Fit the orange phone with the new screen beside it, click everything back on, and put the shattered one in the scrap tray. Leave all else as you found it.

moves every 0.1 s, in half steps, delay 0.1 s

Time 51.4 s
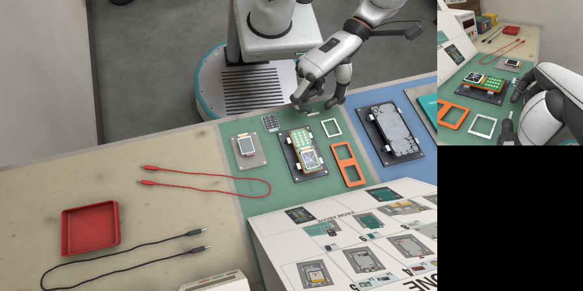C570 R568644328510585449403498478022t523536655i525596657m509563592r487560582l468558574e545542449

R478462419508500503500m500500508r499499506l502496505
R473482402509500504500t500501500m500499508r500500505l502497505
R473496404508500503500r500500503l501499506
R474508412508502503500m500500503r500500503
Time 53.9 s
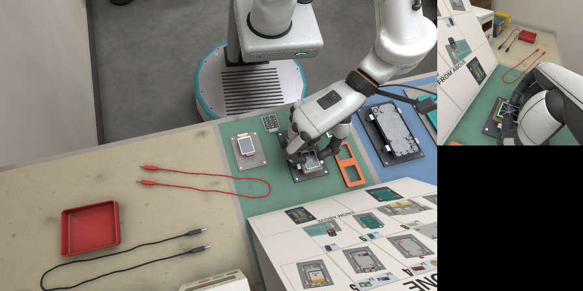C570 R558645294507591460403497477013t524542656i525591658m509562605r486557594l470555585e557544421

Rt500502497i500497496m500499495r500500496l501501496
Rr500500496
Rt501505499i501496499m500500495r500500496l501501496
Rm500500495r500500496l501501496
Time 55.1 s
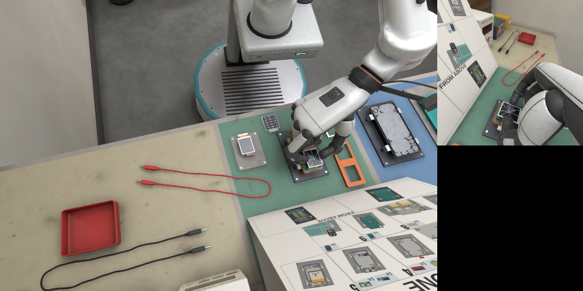C570 R558641294507591460403497477013t525541655i525591656m509562591r486558581l469559573e556544423

hold
hold
R496482499
R488466498
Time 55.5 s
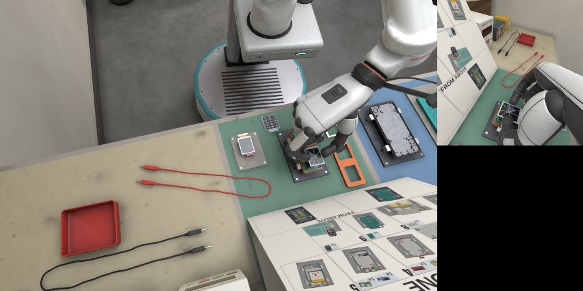C570 R558640294507591460403497477014t525541655i525591656m509564589r486560580l469560572e556544423

R461468491498500498500
R430478483
R409482475498500498500
R401482474496502497500
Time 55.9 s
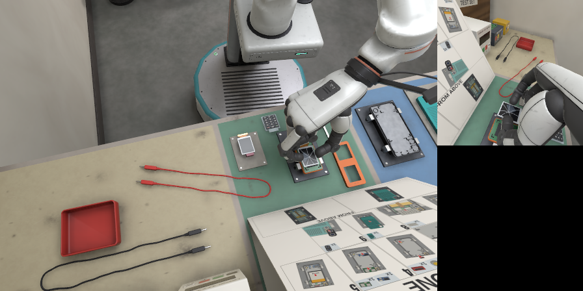C570 R550634292508591459403498477014t525541655i525591656m509564589r486560580l469560572e554543425

R397482473496502497500
R397484473496502497500
R399484473496502497500
R397486473494502497500
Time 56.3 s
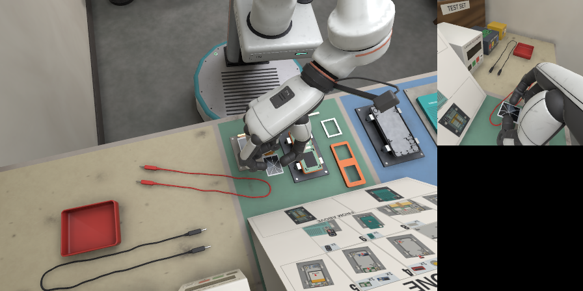C570 R528630286510590458403501478014t525541655i525591656m509564589r486560580l469560572e551543423

R398486471
R400490471496502499500
R398494471496502497500
R399496473496502497500
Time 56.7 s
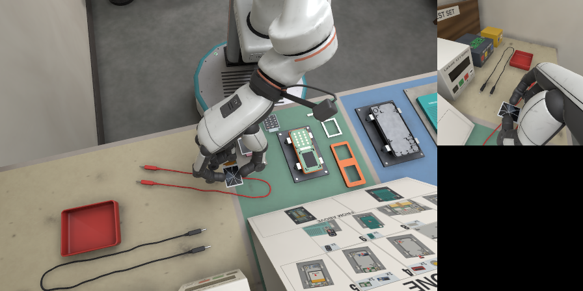C570 R503628278513589456402504478014t525541655i525591656m509564589r486560580l469560572e545546415

R399498473494502499500
R399502473494502499500
R399506473496502497500
R396506471496502497500
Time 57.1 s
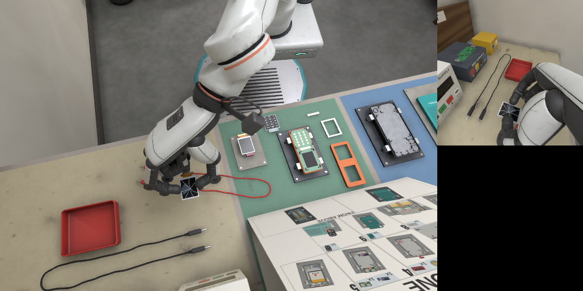C570 R481628272515588454403506478014t525541655i525591656m509564589r486560580l469560572e537550406

R398508471496502497500
R399512473494502499500
R401514474494502499500
R400514471494502497500
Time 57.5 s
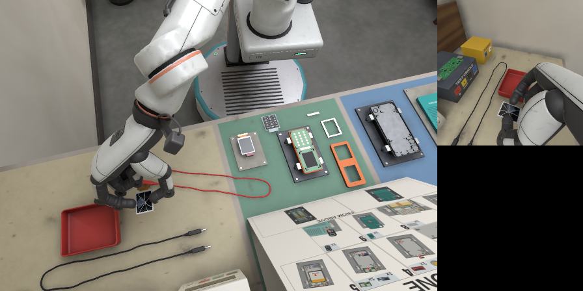C570 R461630266517586453403508479014t525541655i525591656m509564589r486560580l469560572e529555398

R400514471
R402516472496502499500
R413522476494502499500
R428532481
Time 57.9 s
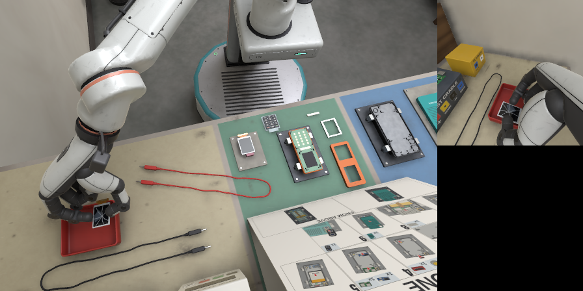C570 R439633260519585451403510479014t525541655i525591656m509564589r486560580l469560572e516568388

R459536488496502499500
R489534496
R502520500
R504506501
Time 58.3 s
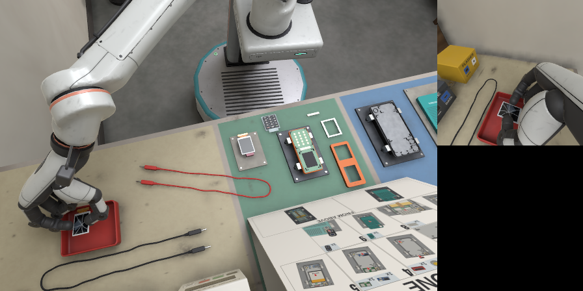C570 R429641257521584450403511479014t525541655i525591656m509564589r486560580l469560572e509576384

hold
hold
hold
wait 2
R504496503
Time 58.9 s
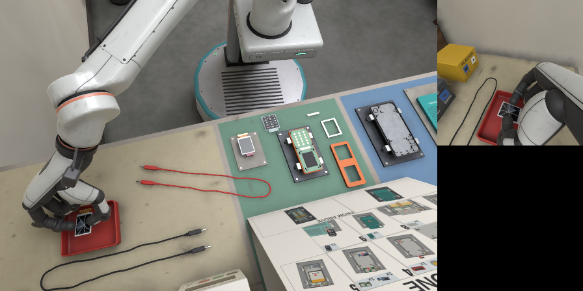C570 R429642257520584449403511479014t525541655i525591656m509564589r486560580l469560572e509576384

hold
hold
hold
R508510499
R511524498500498500500
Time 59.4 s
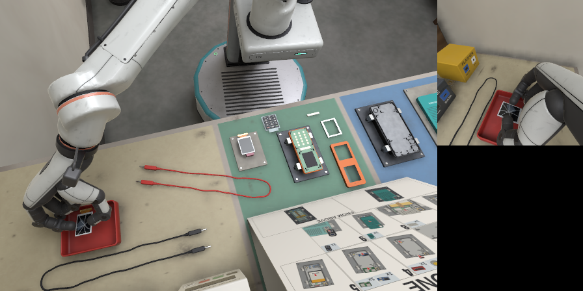C570 R429642257520584449403510479014t525541655i525591656m509564589r486560580l469560572e509576384

R509528498
R504522501t499503499i500497499r500501499
R502510502t500501500i500499500
Rt500499500i500501500r500499500
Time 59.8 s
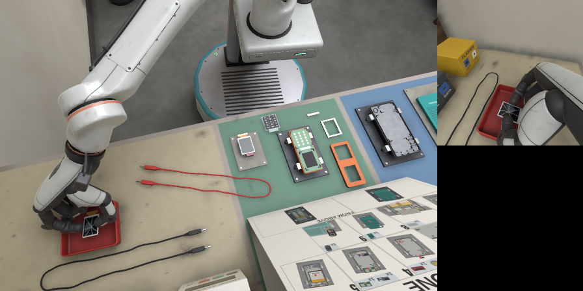C570 R431648256520584450403511479014t524542655i525591657m509564589r486561580l469560572e509577383

Rt500498500r500499500
Rt500497500i500503500
Ri500503500m500499503r500500502l500499502
Rm500499508r500499505
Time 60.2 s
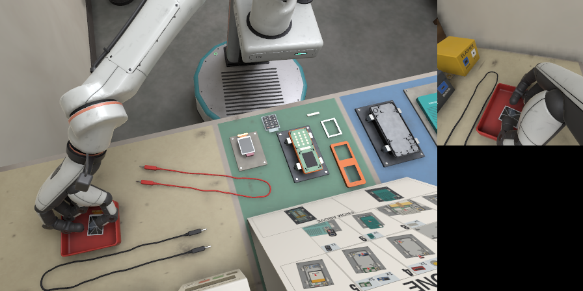C570 R431648256520584450403511479018t524539655i525593657m509564589r486560580l469560572e509577383

Ri499501500m500499508l501497507
Rm500500508l500499505
Rm500499506r500499503l500500504
Rm500499505l501500502
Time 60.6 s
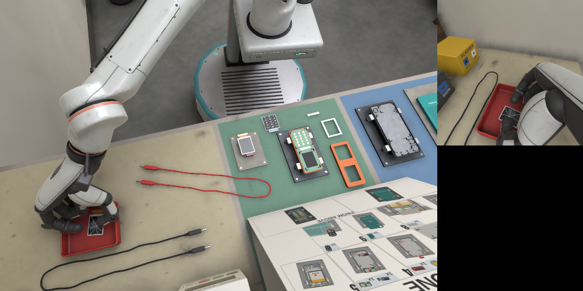C570 R431648256520584450403511479019t524538655i524594657m509563599r486559585l469557578e509577383

Rm500499504r500500503l501500502
Rm500500503r499500503l500500502
R502494502m500500503l500500502
R502480502r500500503l500500502
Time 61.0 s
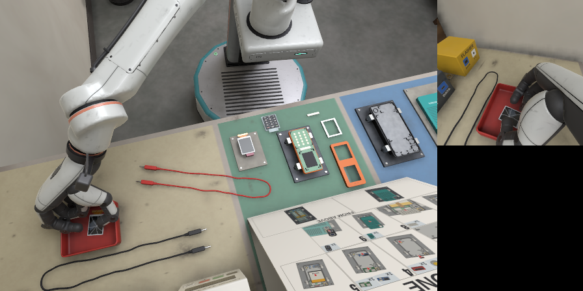C570 R431648256520584450403511479018t524538655i524594657m509561604r486558588l469557581e509577383

R507462505t500499500i500501500r500500503
R529454518502500502500r500500503l501499501
R557456531504500503500i500501500r500500503l501499501
R579462543505500505500r500499502
